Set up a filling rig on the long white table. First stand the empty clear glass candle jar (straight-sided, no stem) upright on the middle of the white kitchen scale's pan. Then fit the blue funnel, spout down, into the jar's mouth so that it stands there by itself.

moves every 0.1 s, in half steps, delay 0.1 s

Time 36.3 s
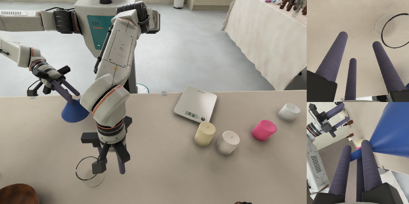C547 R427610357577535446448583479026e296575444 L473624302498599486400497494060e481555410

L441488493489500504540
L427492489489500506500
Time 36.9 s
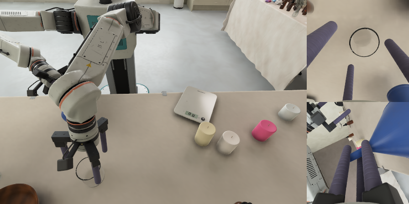C547 R427610357577535446448583479026e296575444 L453624299495597475400493494107e473555412

L492544501497500503492e506516492
L501550502e505522490
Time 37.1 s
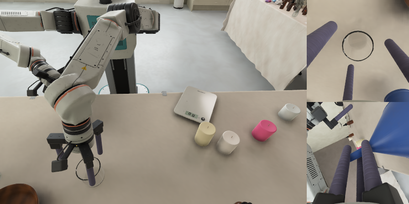C547 R427610357577534446448583479026e296575444 L450627298494596474400492494107e473556412

L501546504500500500500e507524489
L502534506e507520489
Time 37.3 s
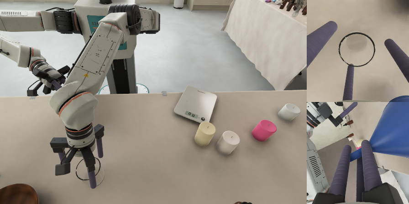C547 R427610357577535446448583479026e296575444 L450633298493596473401491494105e474557411

L501518504e506516492
Le505514494
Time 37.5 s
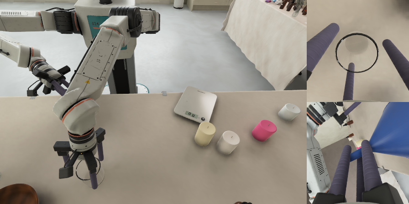C547 R427610357577535446448583479026e296575444 L450637298494596474401492494099e475558411

hold
L503498503
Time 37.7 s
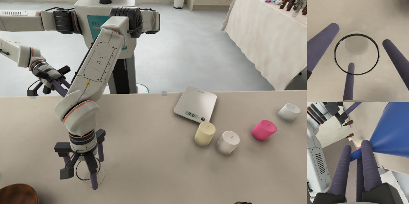C547 R427610357577535446448583479026e296575444 L450638298494596473401492494099e475559410

L503498503500500500461
hold
hold
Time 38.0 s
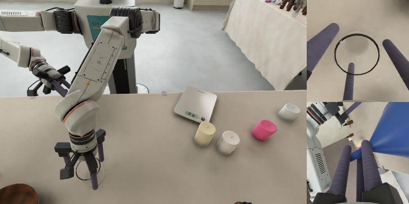C547 R427610357577535446448583479026e296575444 L450638298494596473401492494099e475559410

L501498504
hold
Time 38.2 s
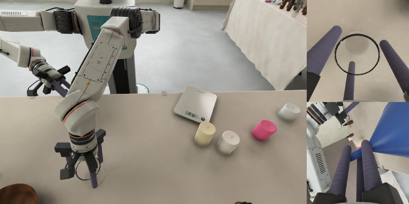C547 R427610357577535446448583479026e296575444 L450638298494596473401492494078e475559410

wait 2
L501492504
L501484504
